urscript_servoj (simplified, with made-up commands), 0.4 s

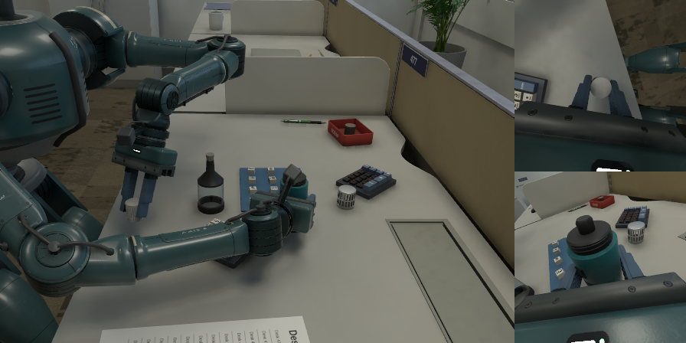R joints 56 18 -62 64 -51 47 -80, 571 66 55, 9 97 -21, 100 -10 0, 53. L joints 87 18 -92 119 -92 65 -5, 293 -74 62, -11 -40 -91, -96 26 0, 29. Torso joints 250. Base. Camera 694 -758 528, -21 87 -45, 97 25 2
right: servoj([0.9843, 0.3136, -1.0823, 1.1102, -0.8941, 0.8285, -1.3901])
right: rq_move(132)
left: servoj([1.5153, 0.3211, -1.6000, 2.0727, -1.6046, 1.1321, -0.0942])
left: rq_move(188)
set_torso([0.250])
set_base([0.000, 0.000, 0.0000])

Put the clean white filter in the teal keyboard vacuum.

right: servoj([0.9837, 0.3125, -1.0833, 1.1080, -0.8961, 0.8285, -1.3926])
right: rq_move(154)
left: servoj([1.6948, 0.4051, -1.4784, 1.9915, -1.4099, 1.2739, 0.0305])
left: rq_move(255)
